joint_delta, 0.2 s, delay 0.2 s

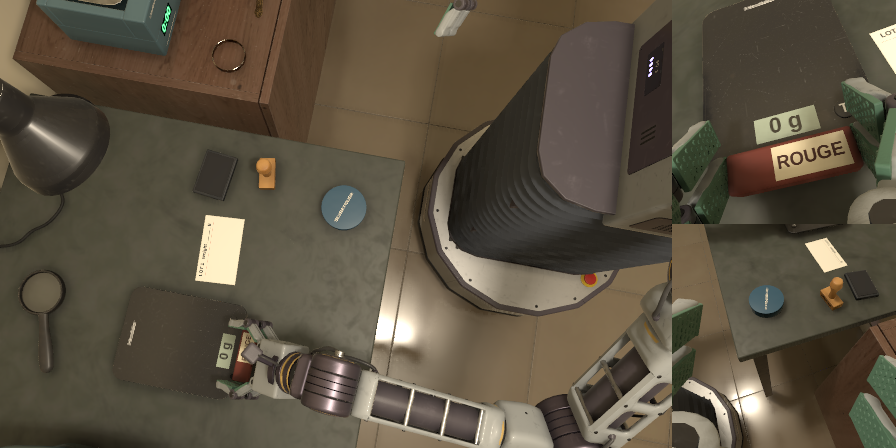R joints 42 41 -25 130 -99 84 10, 474 -60 1024, 26 69 -68, 85 -50 -19, 112. L joints 6 45 4 103 -140 62 8, 654 488 804, 72 1 -69, 1 -100 -1, 89. Torso joints 232. Camera 501 383 1725, 3 -16 -99, -98 -19 0

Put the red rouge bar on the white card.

R498501500501500499499500 L608423390486373545587490 T501
